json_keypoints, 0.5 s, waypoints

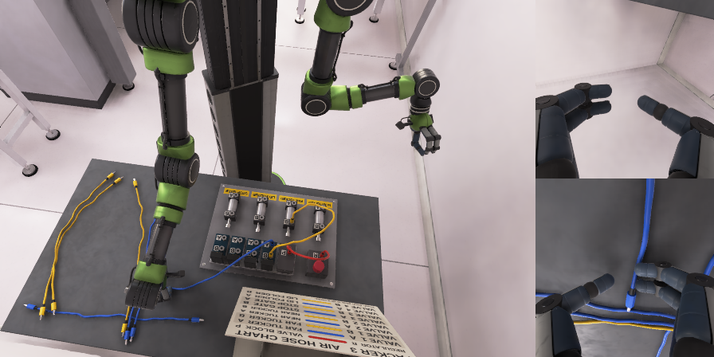R 390 -471 8, 0 1 -100, 97 -22 0, 24, tips 0 -21 129, 12 20 131, -12 20 131. L 384 479 244, 87 -17 -47, -44 21 -88, 31, tips 0 24 129, 12 -24 130, -12 -24 130. Base. Camera 711 -266 1073, -46 22 -86, 39 92 2
{"right": {"points": [390.6, -472.0, 127.7, 368.7, -466.2, 7.8, 411.8, -476.2, 7.6], "thumb": [0.0, -21.3, 129.3], "index": [11.5, 20.1, 130.5], "middle": [-11.5, 19.9, 130.8]}, "left": {"points": [280.3, 498.5, 300.9, 373.2, 483.9, 222.2, 395.3, 473.2, 266.6], "thumb": [0.0, 24.2, 129.4], "index": [11.5, -23.5, 130.2], "middle": [-11.5, -23.5, 130.2]}, "base": [0.0, 0.0, 0.000]}

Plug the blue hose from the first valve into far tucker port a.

{"right": {"points": [392.9, -488.9, 127.2, 369.5, -482.1, 7.1, 417.3, -496.9, 7.4], "thumb": [0.0, -24.3, 129.3], "index": [11.5, 23.1, 130.5], "middle": [-11.5, 22.9, 130.8]}, "left": {"points": [280.1, 498.7, 300.8, 373.0, 484.0, 222.0, 395.2, 473.3, 266.8], "thumb": [0.0, 24.4, 129.5], "index": [11.5, -23.8, 130.3], "middle": [-11.5, -23.8, 130.3]}, "base": [-0.1, 0.0, 0.000]}
